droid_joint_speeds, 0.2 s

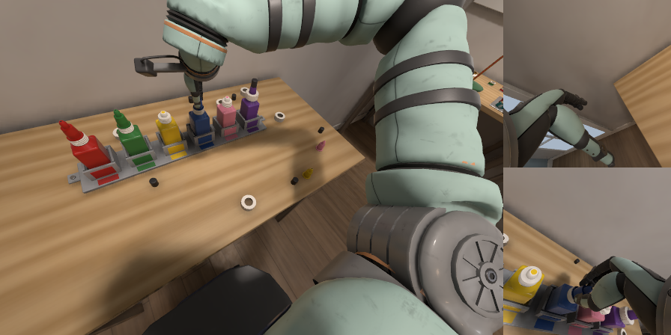R joints 127 69 -95 117 -136 96 -111, 560 -167 132, 0 0 -100, 94 -34 0, 13, tips 12 26 105, 17 51 105, 4 52 105. L joints 117 115 -61 120 132 -112 88, 441 388 284, 0 0 -100, -95 -30 0, 81, tips 13 10 103, 18 -89 104, 3 -90 105. Torso joints 118. Base. Camera 216 -46 406, 38 -41 -83, -53 -83 17

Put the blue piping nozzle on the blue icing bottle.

[0.00, 0.00, 0.00, 0.00, 0.00, 0.00, 0.00, 1.00, 0.000, -0.007, 0.000, 0.000, 0.000, 0.000, 0.000, 0.000, 0.000, 0.00, 0.00, 0.00, 0.00, 0.00, 0.00, 0.00, 0.00, 0.000, 0.000, 0.000, 0.000, 0.000, 0.000, 0.000, 0.000, 0.000, 0.000, 0.000, 0.000, 0.00]
